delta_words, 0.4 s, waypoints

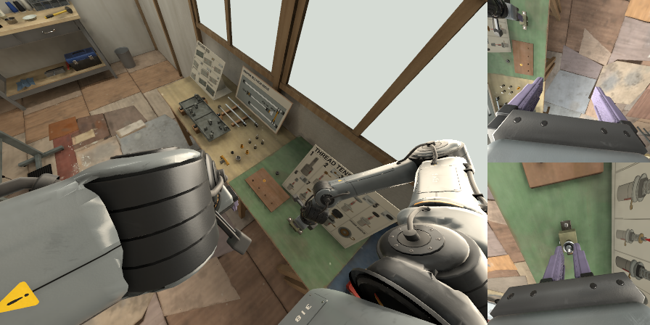R 261 804 143, 0 100 0, 80 0 60, 21. L -70 390 79, 0 100 0, -80 0 -60, 94. Base. Camera 880, 0 86 51, 100 0 0

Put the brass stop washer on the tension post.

R left 32 up 24 away 56 tipaway 0 open 8 L right 0 B500500500
